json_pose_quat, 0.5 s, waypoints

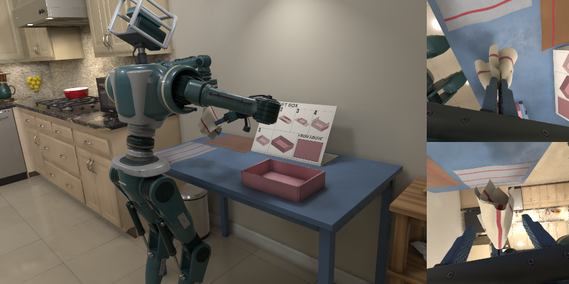R 380 -89 1036, -1 92 -40, -99 -6 -11, 80. L 394 32 1103, -2 -5 -100, 87 -49 1, 5. Base. Camera -717 -1188 1374, 65 70 -28, 72 -69 -7
{"right": {"position": [0.380, -0.089, 1.036], "rotation": [0.410, -0.628, 0.551, 0.365], "gripper": 0.080}, "left": {"position": [0.394, 0.032, 1.103], "rotation": [0.017, 0.863, 0.504, -0.021], "gripper": 0.005}, "base": [0.000, 0.000, 0.000]}

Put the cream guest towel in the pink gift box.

{"right": {"position": [0.376, -0.031, 1.018], "gripper": 0.083}, "left": {"rotation": [0.017, 0.864, 0.503, -0.022], "gripper": 0.000}}
